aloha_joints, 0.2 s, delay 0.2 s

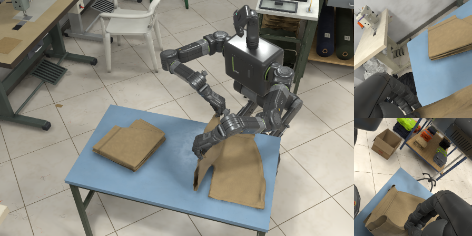R joints 98 15 -77 95 115 -76 -45, 384 80 187, 0 0 -100, -57 82 0, 0, tips 14 52 119, 22 57 125, 5 59 126, -13 51 122, -28 53 109. L joints 97 28 -35 47 71 -94 -36, 681 282 274, 0 0 -100, -68 74 0, 0, tips 15 -45 122, 23 -58 126, 4 -58 126, -13 -50 122, -28 -52 110. Torso joints 172. Base. Camera 1492 1056 1565, -47 -54 -70, -75 66 -1
[1.685, 0.495, -0.617, 0.818, 1.236, -1.637, -0.628, 0.00, 0.015, -0.045, 0.122, 0.023, -0.058, 0.126, 0.004, -0.058, 0.126, -0.013, -0.050, 0.122, -0.028, -0.052, 0.110, 1.715, 0.253, -1.338, 1.657, 2.010, -1.328, -0.790, 0.00, 0.014, 0.052, 0.119, 0.022, 0.057, 0.125, 0.005, 0.059, 0.126, -0.013, 0.051, 0.122, -0.028, 0.053, 0.109, 0.172, 0.000, 0.000, 0.000]

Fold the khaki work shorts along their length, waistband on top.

[1.685, 0.495, -0.616, 0.818, 1.236, -1.636, -0.628, 0.00, 0.021, -0.080, 0.100, 0.020, -0.033, 0.113, 0.005, -0.043, 0.119, -0.013, -0.051, 0.122, -0.028, -0.053, 0.110, 1.716, 0.254, -1.338, 1.657, 2.010, -1.328, -0.790, 0.00, 0.021, 0.079, 0.101, 0.020, 0.034, 0.114, 0.005, 0.044, 0.119, -0.013, 0.051, 0.121, -0.028, 0.053, 0.109, 0.172, 0.000, 0.000, 0.000]
